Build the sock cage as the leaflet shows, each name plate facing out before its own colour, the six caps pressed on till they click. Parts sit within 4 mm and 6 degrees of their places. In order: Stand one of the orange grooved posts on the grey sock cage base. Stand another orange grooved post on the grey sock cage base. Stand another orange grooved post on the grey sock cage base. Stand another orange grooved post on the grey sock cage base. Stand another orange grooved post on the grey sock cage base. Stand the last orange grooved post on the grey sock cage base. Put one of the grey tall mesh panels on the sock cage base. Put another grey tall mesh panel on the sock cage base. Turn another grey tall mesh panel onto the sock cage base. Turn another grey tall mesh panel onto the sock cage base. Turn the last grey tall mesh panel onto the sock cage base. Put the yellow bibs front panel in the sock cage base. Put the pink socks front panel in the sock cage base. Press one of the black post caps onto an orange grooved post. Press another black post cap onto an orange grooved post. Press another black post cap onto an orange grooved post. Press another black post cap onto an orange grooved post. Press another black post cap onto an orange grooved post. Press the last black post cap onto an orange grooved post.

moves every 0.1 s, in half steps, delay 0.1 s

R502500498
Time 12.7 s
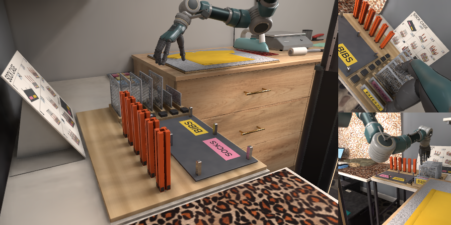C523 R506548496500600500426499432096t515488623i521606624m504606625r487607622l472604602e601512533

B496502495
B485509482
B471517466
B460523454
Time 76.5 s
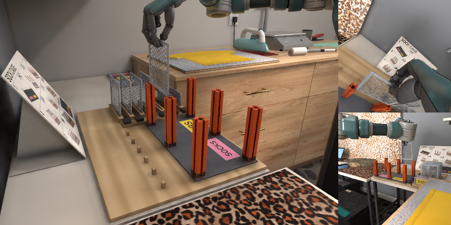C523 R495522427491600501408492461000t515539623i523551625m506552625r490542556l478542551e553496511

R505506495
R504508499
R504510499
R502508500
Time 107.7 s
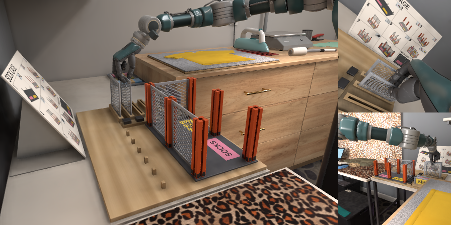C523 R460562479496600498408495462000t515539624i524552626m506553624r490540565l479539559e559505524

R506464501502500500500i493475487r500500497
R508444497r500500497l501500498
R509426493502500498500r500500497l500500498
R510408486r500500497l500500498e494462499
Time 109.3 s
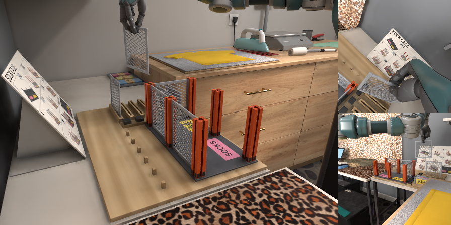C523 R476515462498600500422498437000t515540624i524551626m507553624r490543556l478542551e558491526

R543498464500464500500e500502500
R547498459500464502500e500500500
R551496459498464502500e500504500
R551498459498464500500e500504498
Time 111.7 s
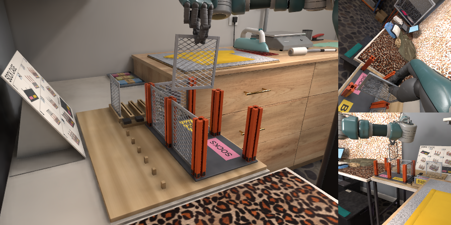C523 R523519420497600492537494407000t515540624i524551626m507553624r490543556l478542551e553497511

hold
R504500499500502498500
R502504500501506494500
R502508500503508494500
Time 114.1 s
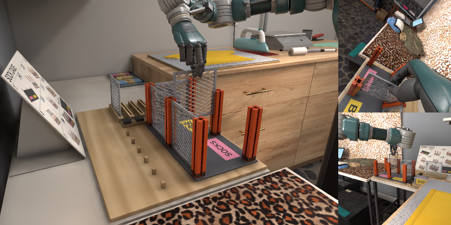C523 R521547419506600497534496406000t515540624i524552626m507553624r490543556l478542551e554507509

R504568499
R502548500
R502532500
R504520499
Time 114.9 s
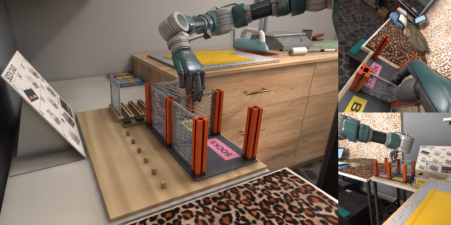C523 R521560419505600497534495406000t515540624i524552626m507553624r490543556l478542551e555513508

Rt507535481i495481491m498484491
R504496499t502513495i498493497m499494497
R504494499t500499500i500501500m500501500
R502492500t500499500m500501500
R502478500t500499500i500502500m500502500
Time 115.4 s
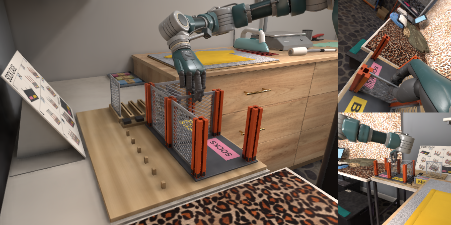C523 R521560419505600497534495406002t515537625i524553626m507555625r490543556l478542551e555512508

R500462500t500499500i500502500m500502500
R489448510t500495500i500507500m500506500r500499501l500499501
R480446519500502500500t500489500i500513500m500511500r500500503
R479464521500514500500t500491500i500511499m500509500r500499505l501498505
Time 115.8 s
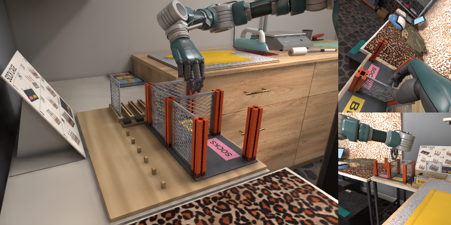C523 R519550422505600497533495406013t515532625i524560626m507561625r490543557l478541551e554509509

R478486519500526500500i500506499r500497505l501499503
R468496529502532500500r500498506l501499506e506488527
R453498539502536502500
R445498544500538502500r500500502l500499504
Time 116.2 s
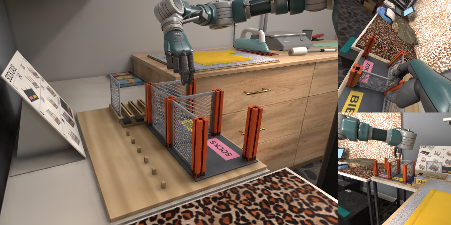C523 R511548428504600497511496401024t515527624i524566625m507567625r490540564l479539558e556506515

R446498546500538502500r500500502l500500502
R444498548502536502500
R444498546502536502500
R444496546500538502500
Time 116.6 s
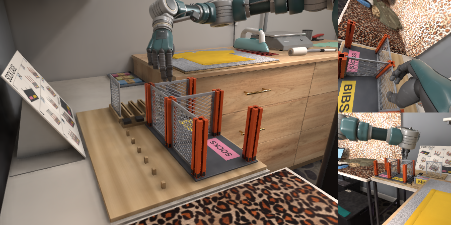C523 R498548438503600496483497402025t515527625i524566625m507567625r490540566l479539560e557505520

R444496546500538502500
R444498548500538502500e501488510
R446496546502536502500
R444496546502536502500
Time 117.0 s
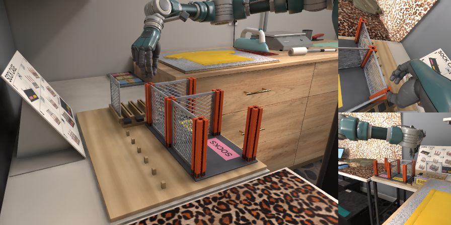C523 R485548449501600496456497410025t515527625i524566625m507567625r490540566l479539560e558503523

R444498546502538502500
R444498546503538504500
R446496546503538504500
R446496546500536502500
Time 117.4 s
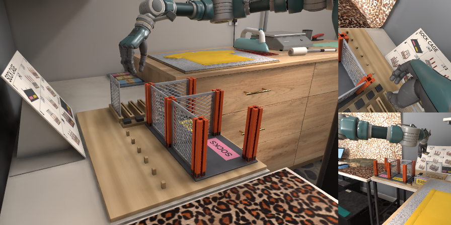C523 R471547459499600497432497426025t515527625i524566625m507567625r490540566l479539560e557502522

R446498546500536502500
R445498544502536502500
R449496539502536502500
R464496529502536502500
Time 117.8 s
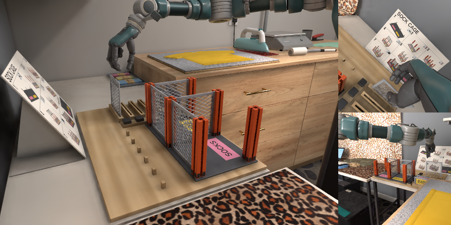C523 R459547469498600498415497447025t515527625i524566625m507567625r490540566l479539560e555501517

R478498519501532504500e492492489
R479510521501522504500e492496483
R471522526502512502500
R478532517
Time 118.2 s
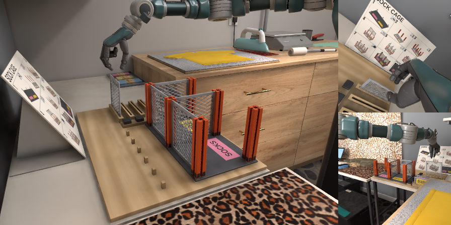C523 R452550474496600499407496463025t515527625i524566625m507567625r490540566l479539560e554500513

R491534507
R503520504
hold
hold
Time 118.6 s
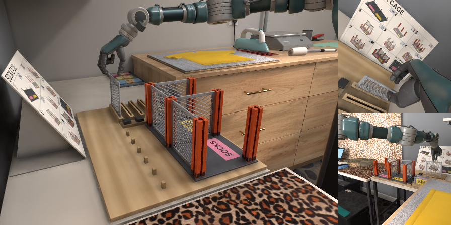C523 R451555476496600499407496463025t515527625i524566625m507567625r490540566l479539560e553502511

R504498497
hold
hold
hold
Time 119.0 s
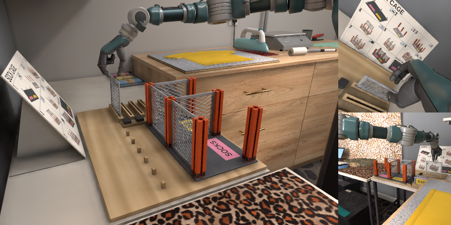C523 R450555475496600499407496463025t515527625i524566625m507567625r490540566l479539560e553502511

hold
R506496499
R506494499
R506496499
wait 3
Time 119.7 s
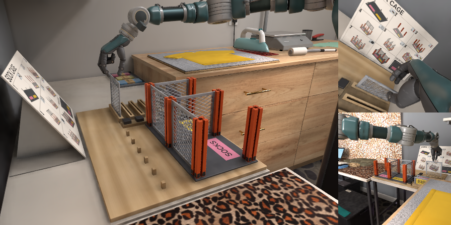C523 R451554475496600499407496463025t515527625i524566625m507567625r490540566l479539560e553502511

R504512497498498500500t500506500i500496500m500496500
R504526497
R506532497i500496500m500496500
R506530497t500505500i500496500m500496500
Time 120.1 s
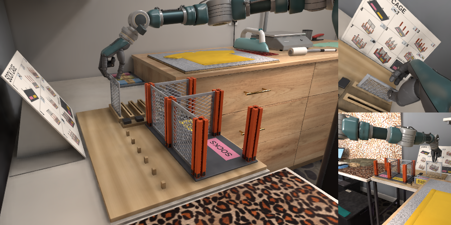C523 R451559475496600498407496462015t515532625i524563625m507563625r490540566l479539560e553504510

R504516497t500505500i500496500m500496500
Rt500505500i500495500m500496500
R506498499t500505500i500495500m500495500
Rt500505500i500495500m500495500
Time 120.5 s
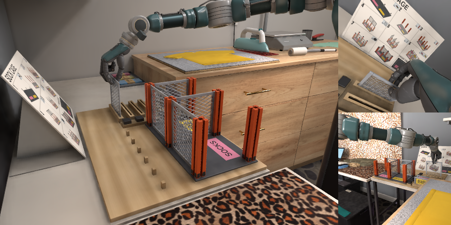C523 R450562475496600498407496462004t515538625i524557625m507558625r490540566l479539560e553506509

Rt500505500i500495500m500495500
Rt500500499i500495500m499500500
Rt502519493i498492497m499493496r500500499l500500499
Rt505536481i496485492m498485491r500500497l501500497
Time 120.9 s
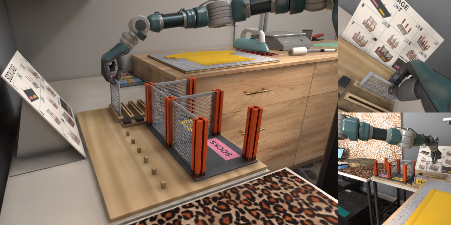C523 R451562475496600498407496462000t515539625i524553626m506555625r490540566l478539559e553506509

Rt507547470i494479488m498479487
Rt508544471i494478488r500500497
R506488501r500500497l501500498
R506472501l501500498
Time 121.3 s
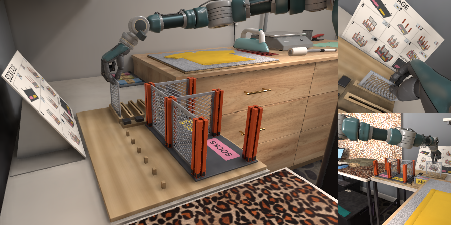C523 R451561475496600498407496462000t515542624i524554625m507555625r490540562l479539556e554505509

R506450499r500500497l500500498
R509430495t506543472i494478488l500500498
R511412488502500500500r500501497l500500498
R512400484502500498500
